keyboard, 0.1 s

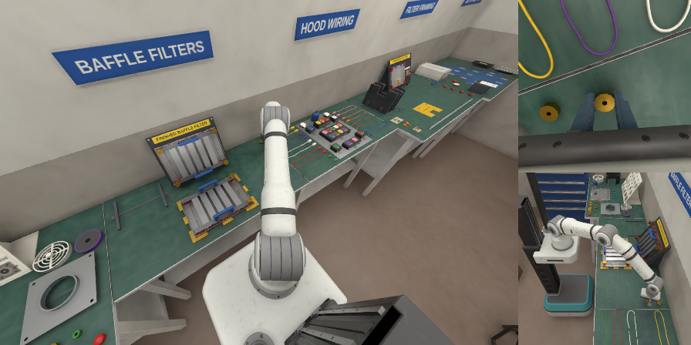R 54 744 825, -1 100 -1, 32 -1 -95, 25. Base. Camera 769, 0 77 64, 100 0 0

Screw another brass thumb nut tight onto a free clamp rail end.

> a3 r21 s2 q3 x5
